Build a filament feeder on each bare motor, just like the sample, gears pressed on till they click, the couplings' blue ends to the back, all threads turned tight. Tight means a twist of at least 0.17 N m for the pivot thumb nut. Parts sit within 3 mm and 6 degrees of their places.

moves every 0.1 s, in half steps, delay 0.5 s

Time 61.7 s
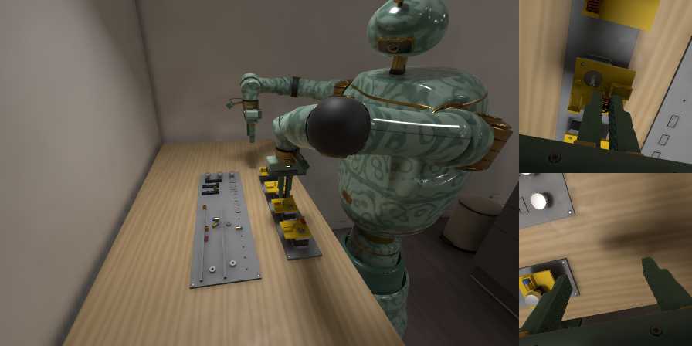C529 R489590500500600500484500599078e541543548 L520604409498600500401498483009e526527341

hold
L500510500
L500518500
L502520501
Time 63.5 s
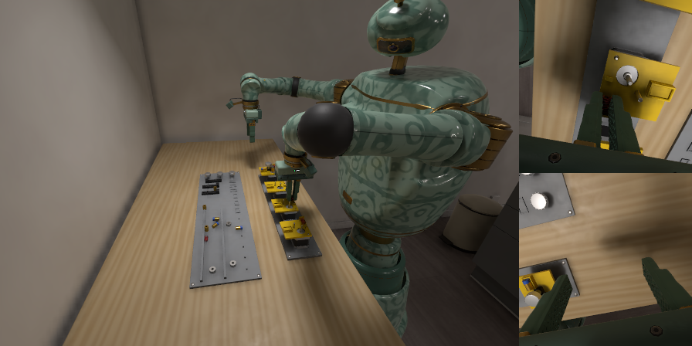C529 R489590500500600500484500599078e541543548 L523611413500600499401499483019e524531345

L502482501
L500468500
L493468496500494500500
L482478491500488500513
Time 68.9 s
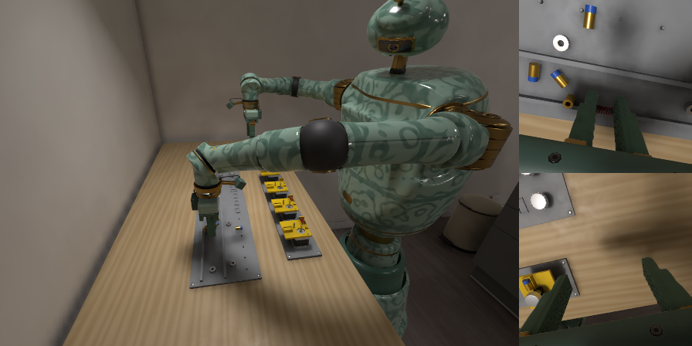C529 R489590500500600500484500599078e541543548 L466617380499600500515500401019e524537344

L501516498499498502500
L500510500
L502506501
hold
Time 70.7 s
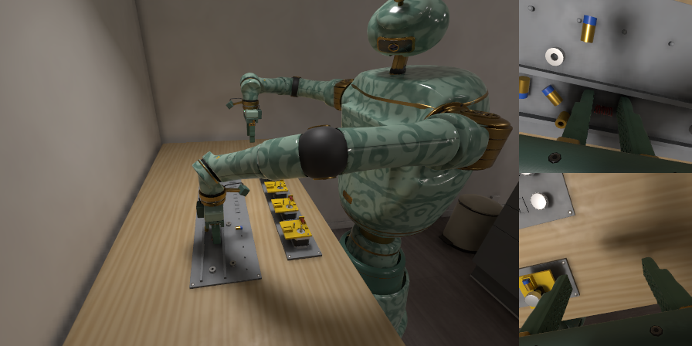C529 R489590500500600500484500599078e541543548 L467622380499600499517500401027e524540344

L496498498500600500500
L495500497500612500500
L495500497500616500500
L496500498500614500500e501520498
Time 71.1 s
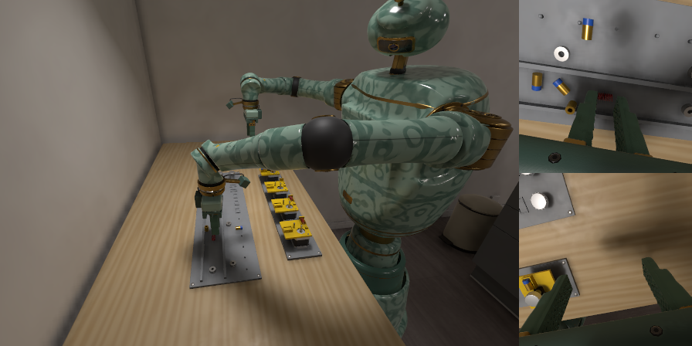C529 R489590500500600500484500599078e541543548 L467614380499600500498500400018e525536343

L497500496500598500500
L496500498500576500500
L498504499500546500500
L500504500500522500500
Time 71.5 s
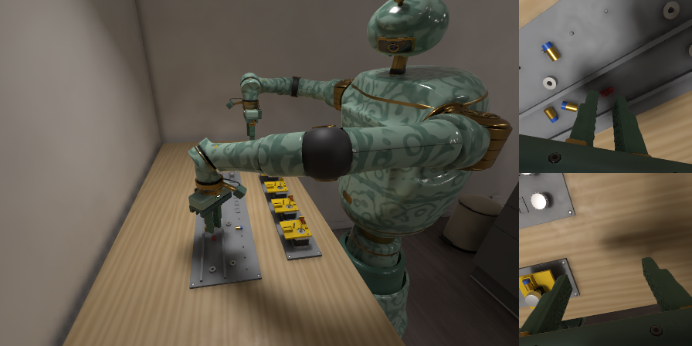C529 R489590500500600500484500599078e541543548 L465614380499600500429499430018e525542342

L500504500
hold
hold
hold
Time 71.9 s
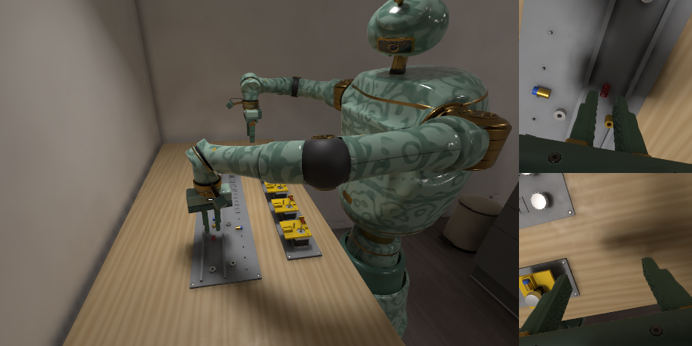C529 R489590500500600500484500599078e541543548 L465615379500600500402500478018e525545342

L503508499499504502500
L504516497499508502500
L503522499
L500522500
L500522500
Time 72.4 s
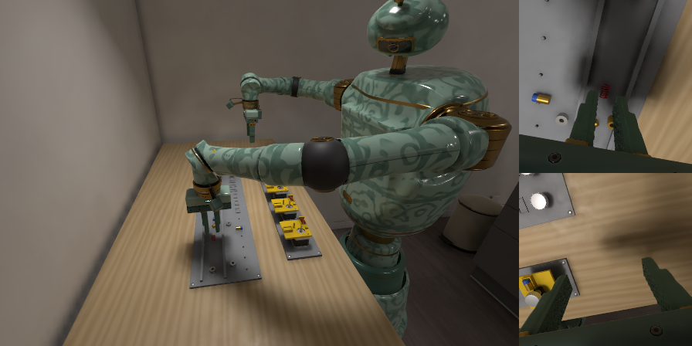C529 R489590500500600500484500599078e541543548 L465615379500600500402500481018e525545342

L503518499
L502512501
L500506500
L500502500
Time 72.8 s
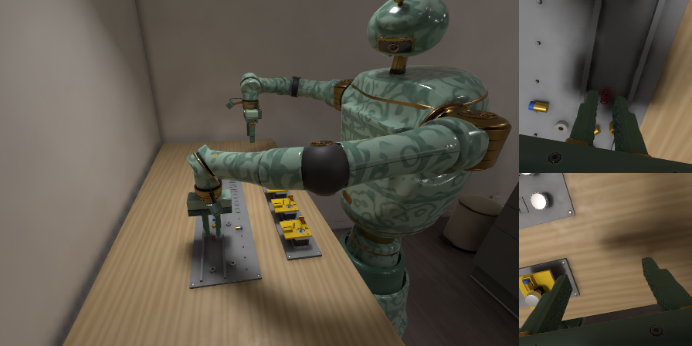C529 R489590500500600500484500599078e541543548 L465620379499600499401499485018e525548342

hold
L503500499502500501482
hold
hold
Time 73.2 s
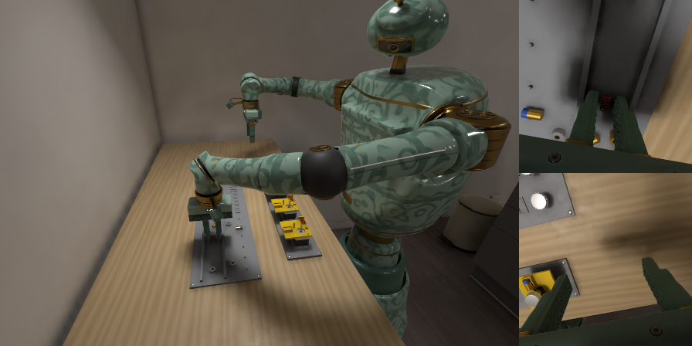C529 R489590500500600500484500599078e541543548 L465623379499600499401499485018e525550343

hold
hold
hold
L500482500
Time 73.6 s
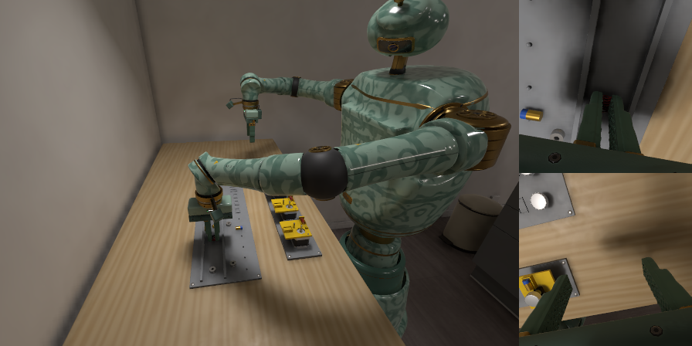C529 R489590500500600500484500599078e541543548 L465623379499600500401499485009e525550342

L502460501
L504428502e499452488
L509412509
L523424526
L541452547
L561478569
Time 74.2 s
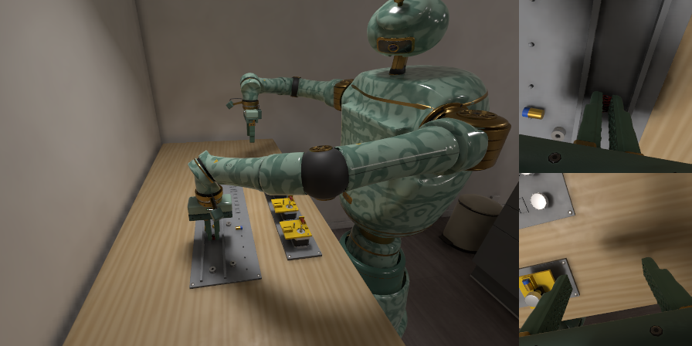C529 R489590500500600500484500599078e541543548 L465619379499600500401499485009e525548341

L577492586
L587498596
L586500598e492474541
L585500600501498498500e491476552
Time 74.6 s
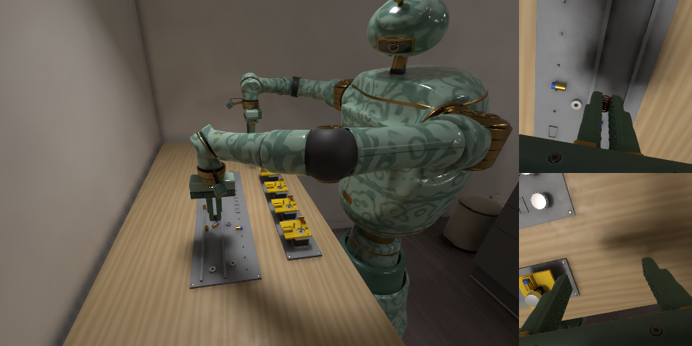C529 R489590500500600500484500599078e541543548 L469605384498600500401498485009e525538339

L587500601
L586500598
L587500596500500500500
L585498595
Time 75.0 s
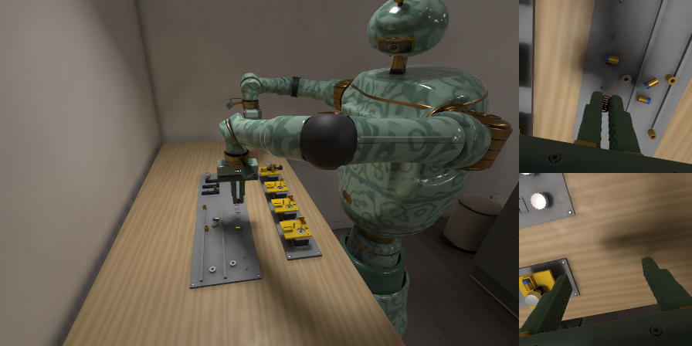C529 R489590500500600500484500599078e541543548 L486604403498600500401498485009e525533344

L580498592
L568500577501500498500
L550500556
L527504530
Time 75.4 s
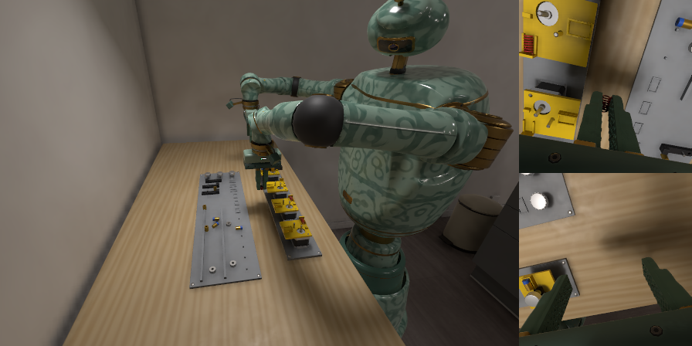C529 R489590500500600500484500599078e541543548 L503604423498600500401498484009e523529357

L511508513500500500500
L504506502
hold
hold
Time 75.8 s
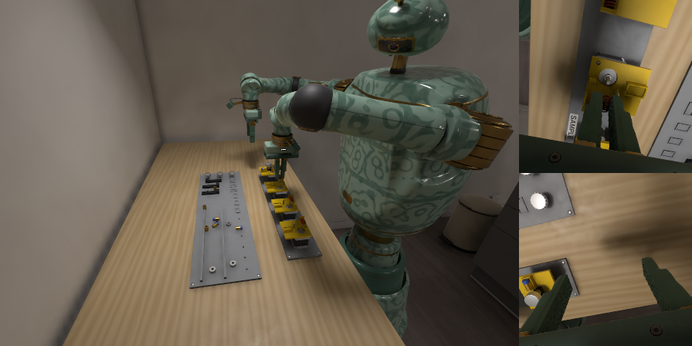C529 R489590500500600500484500599078e541543548 L517604439499600500401499483009e524527371

hold
L500510500
L498518499
L500520500
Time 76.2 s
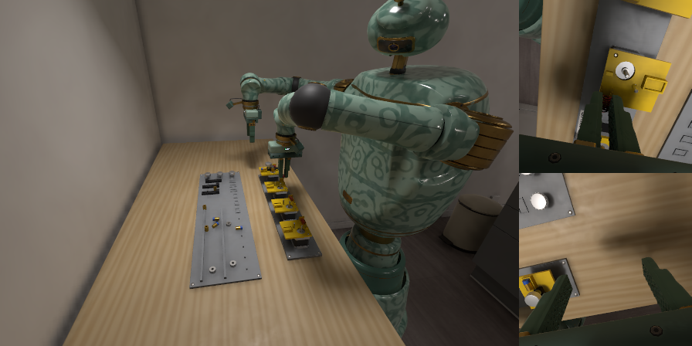C529 R489590500500600500484500599078e541543548 L519606441499600500401499483009e524528373

L500518500
L500514500
L500508500
L502504501
L502502501
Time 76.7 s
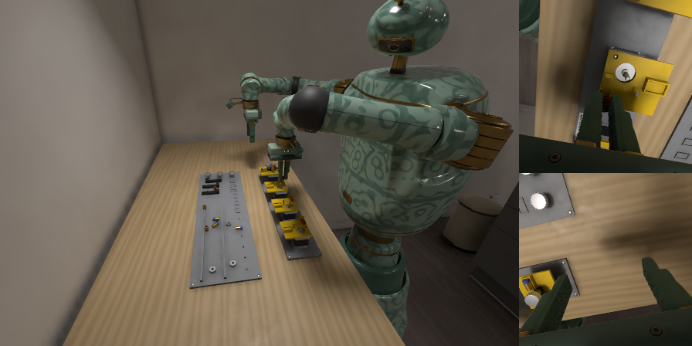C529 R489590500500600500484500599078e541543548 L519609441499600500401499484009e524530373

hold
L500500500
hold
hold
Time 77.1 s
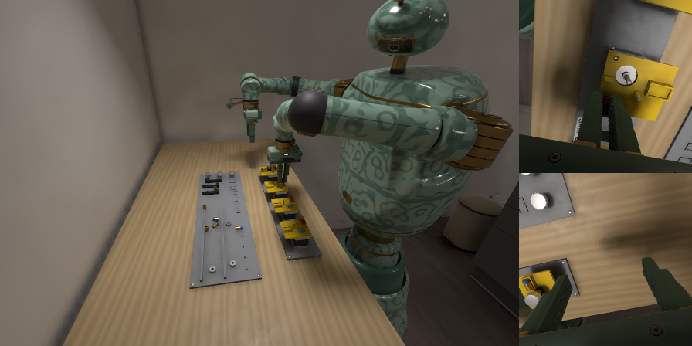C529 R489590500500600500484500599078e541543548 L518611441499600500401499483009e524532374

L500498500500500500510
L500498500500500500507
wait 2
L503500499
hold
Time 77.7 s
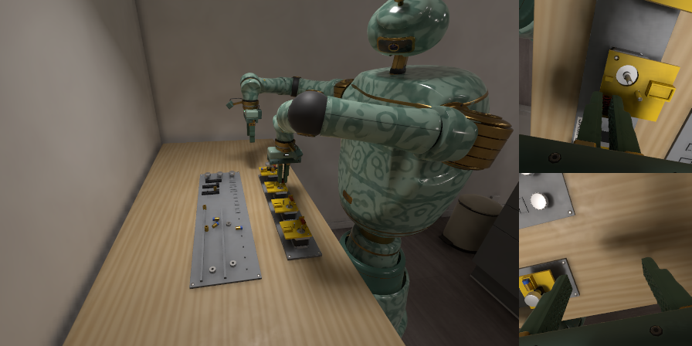C529 R489590500500600500484500599078e541543548 L518611441499600500401499484019e523532374

hold
hold
L500480500
R499498497500500500460 L500458496
R494498490500500500460 L501430478
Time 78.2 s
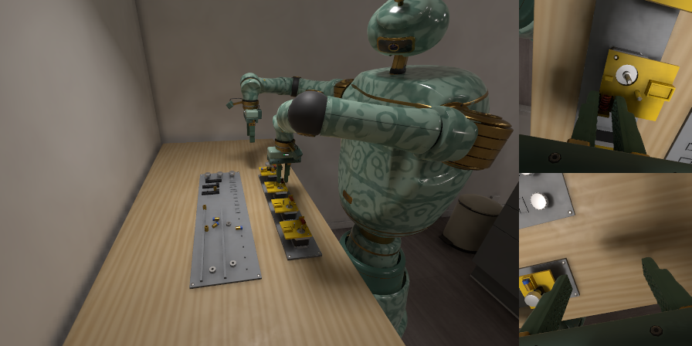C529 R489590500500600500484500599078e541543548 L519611441499600500401499484016e523532374

R485500476500500500460 L502410454
R469500452500500500480 L501418421
R453498430 L502440394
R442498413 L500468377
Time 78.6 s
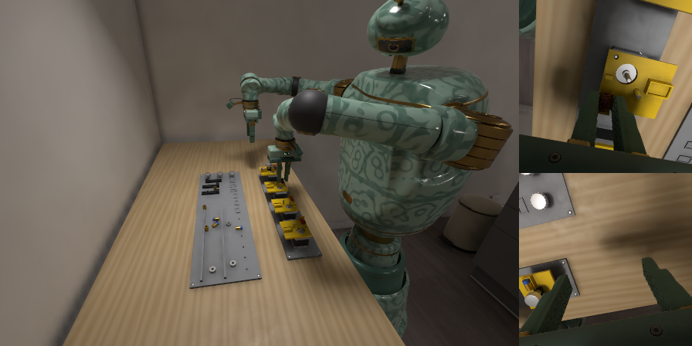C529 R489590500500600500484500599070e540543548 L518607441499600500401499483016e524529373

R439500406 L500488373
R437506405 L502498372
R436516403 L503500370
R437540405 L502502369
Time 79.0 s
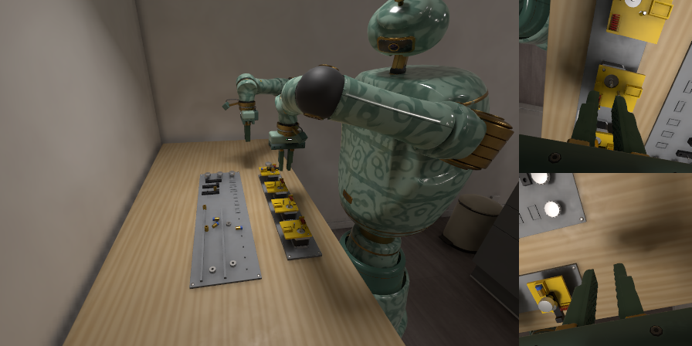C529 R482590491501600499484501599020e531544542 L519591427498600500401498483016e526518357

R441564412 L502502369
R451584426 L502500369
R464588444 L502500369
R480570469 L502500372
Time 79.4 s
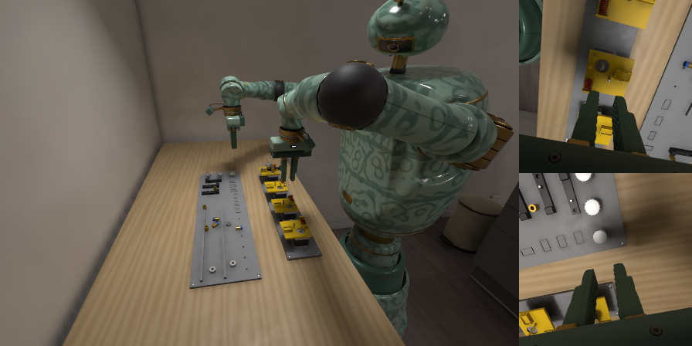C529 R469592472501600500484501599020e516546525 L518590400498600500401498483016e532517331

R491544486 L503502370
R498520499 L503502370
R500506500 L503500370
L502500369
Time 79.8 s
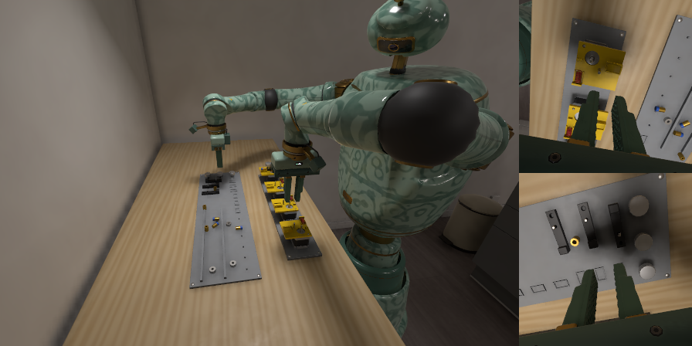C529 R458607456501600500484500599020e508554507 L518590374499600500401499483016e547520308

L501500371
L501502378
L503502393
L502502420
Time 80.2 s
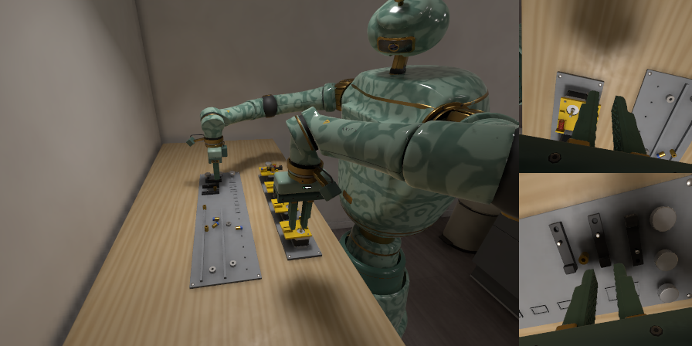C529 R457614454501600500484501599020e508557505 L519590347499600500401499483016e566526293

L502500449
L502500476
hold
hold
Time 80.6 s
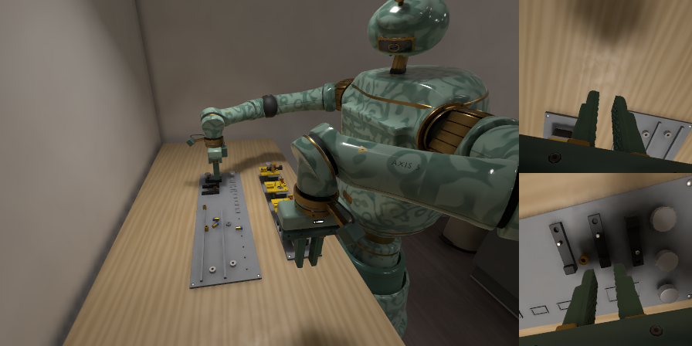C529 R457613454500600500484501599020e508557505 L519590323499600500401499483016e581532286

hold
R502510501501500503500
R501522503
R501532503
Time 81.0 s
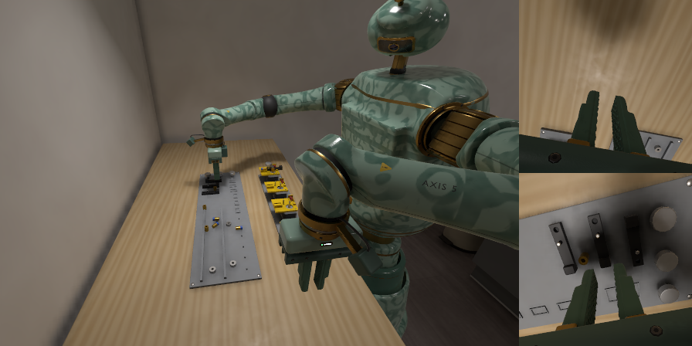C529 R457614454501600500484501599020e508557505 L519590316499600499401499483016e585533285

R500532500
R501530498
R500524500
R502516501
R502510501
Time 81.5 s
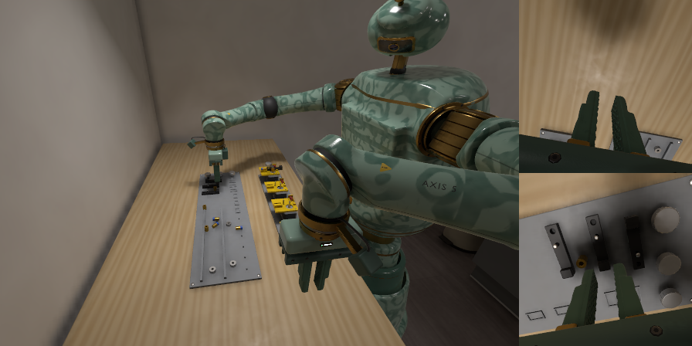C529 R457618455499600500484500599020e508559505 L519590316499600499401499483016e585533285

hold
hold
R500498500500500500480
hold
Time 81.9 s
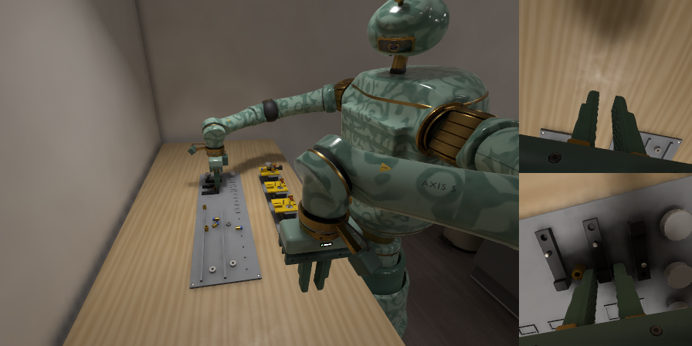C529 R457623455500600500484500599020e509562504 L519590316499600499401499483016e585533285

hold
hold
hold
hold
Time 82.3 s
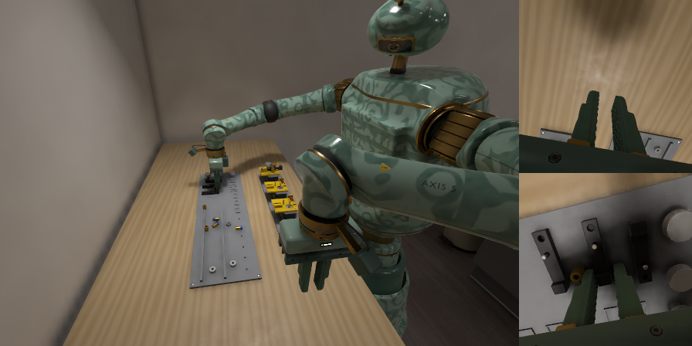C529 R457624455499600500484500599013e509562504 L519590316499600499401499483016e585533285

R502482501
R502460501
R505430498
R513414498
R535426494
R561452487
R592478481501502498500e513508532
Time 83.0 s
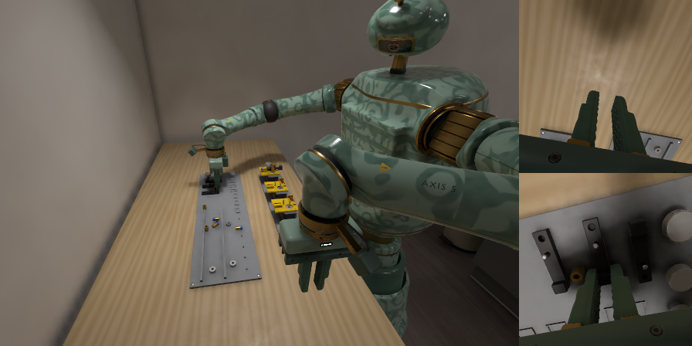C529 R457621455499600500484500599013e508560505 L519590316499600499401499483016e585533285

R613492474
R628500473
R630500472499502497500
R633500471
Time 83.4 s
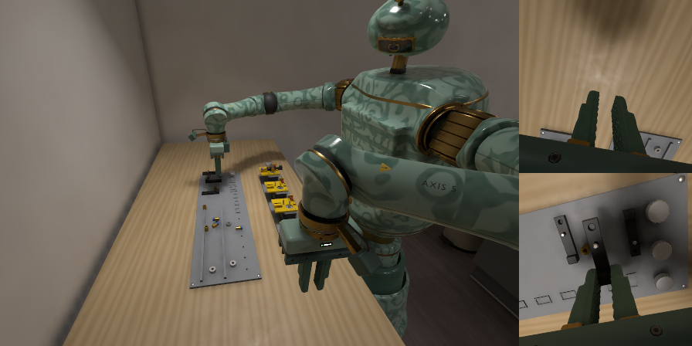C529 R462606453499600500484500599013e508553509 L519590316499600499401499483016e585533285

R630500472499502497500
R628502473
R625502474499502497500
R603500478
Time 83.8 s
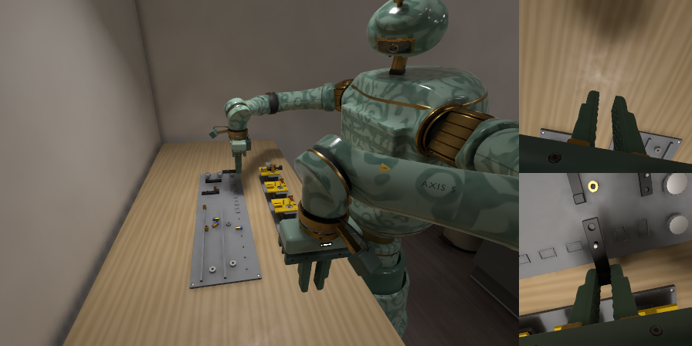C529 R485604448499600500485500599013e511557515 L519590316499600499401499483016e585534285

R576500484501502498500
R544504490
R521508495e498498492
hold
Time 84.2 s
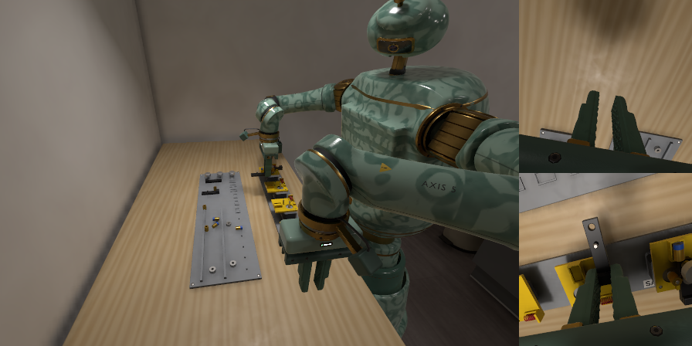C529 R511605442499600500487500599013e511561512 L519590316499600499401499483016e585534285

hold
hold
hold
R501504498
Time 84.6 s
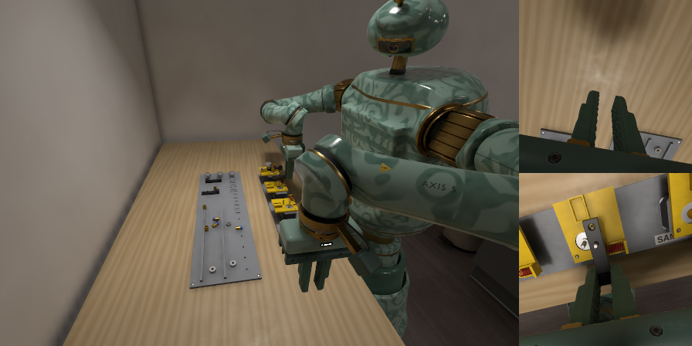C529 R525605439500600500488500599013e510563508 L519590316499600499401499483016e585533285

R501510498
R501512498
R500512500
R500512500
R502514501498498499500
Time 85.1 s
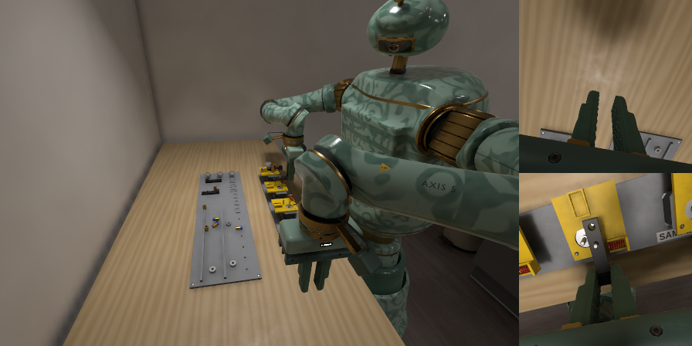C529 R525606439500600500488500599013e510562508 L519590316499600499401499483016e585533285

R501512503498494499500
R500506504499490502500
R500504504
R501506503500496500500
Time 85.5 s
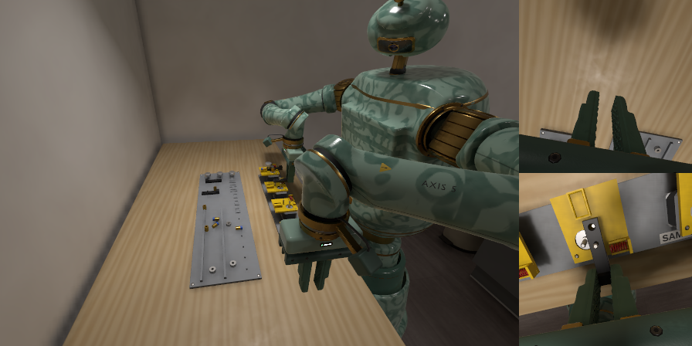C529 R525608439500600500488500599013e510564508 L519590316499600499401499483016e585533285

R502508501
R500506500500500500500
hold
hold
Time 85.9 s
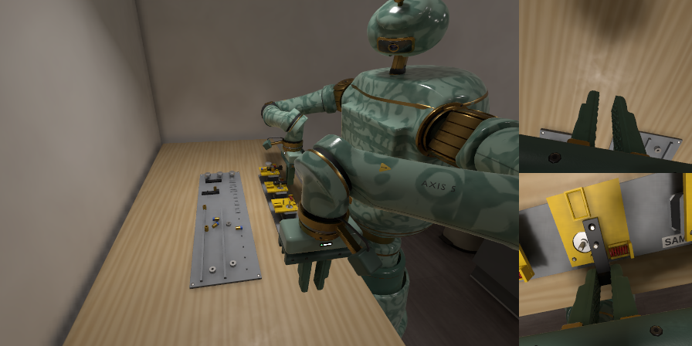C529 R525610439500600499483500599013e511564509 L519590316499600499401499483016e585533285

hold
R502500501500500500510
R502500501500500500509
hold
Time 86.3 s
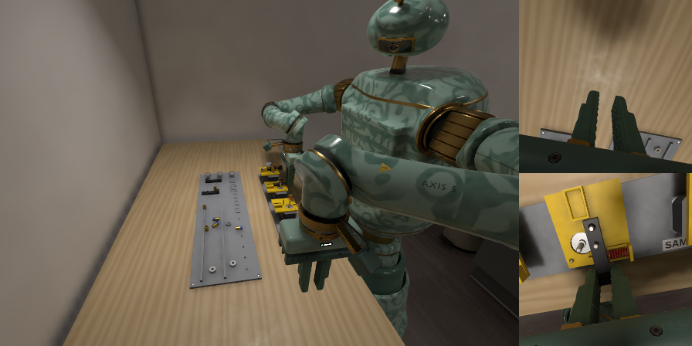C529 R525612439500600500483500599013e511565509 L519590316499600499401499483016e585533285

hold
hold
hold
R500482500
R500466500
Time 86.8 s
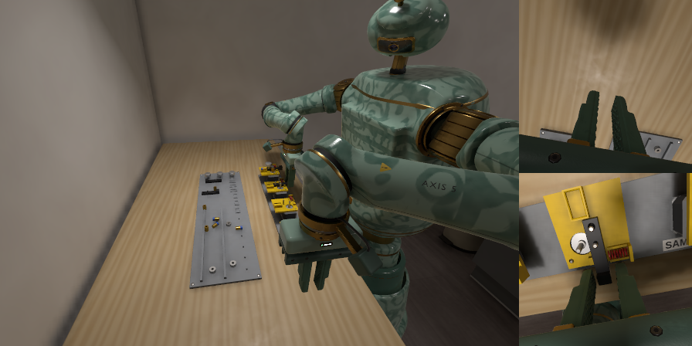C529 R525612439500600500483500599022e512565509 L519590316499600499401499483016e585533285

R499466497
R493476492500500500503
R476486478
R456494463
R433498442
R418500429
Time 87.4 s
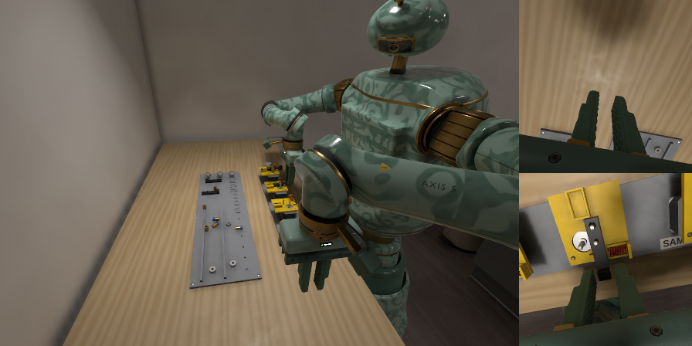C529 R525608439500600499483500599022e510562509 L519590316499600499401499483016e585533285

R411500421
R407500419499502502500
R405498418
R405500418
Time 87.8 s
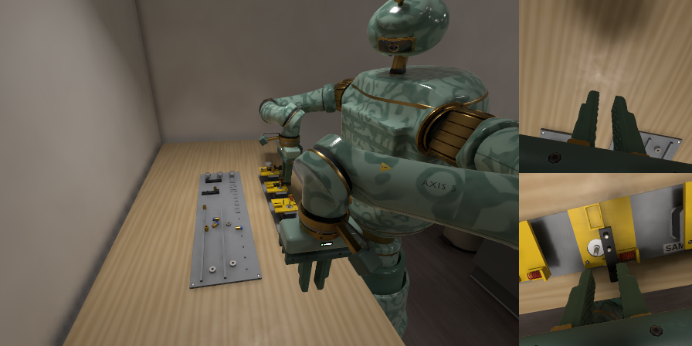C529 R518605434500600500483500599025e507560502 L519590316499600499401499483016e585533285

R407504419
R412510423
R427530436
R447548454499502502500
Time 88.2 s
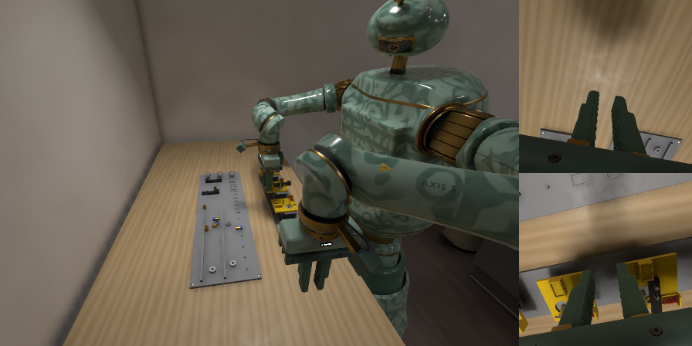C529 R499605418501600500484500599025e504557487 L519590316499600499401499483016e585533285

R470548475
R486536488
R496520498
R500508500
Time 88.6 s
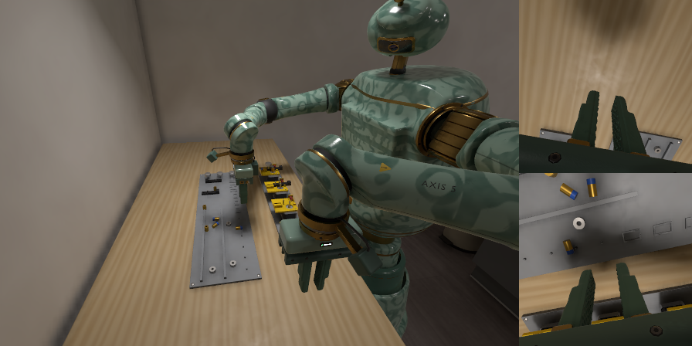C529 R480607402501600500484500599025e504554467 L519590316499600499401499483016e585533285

hold
hold
R502508501
R501518503
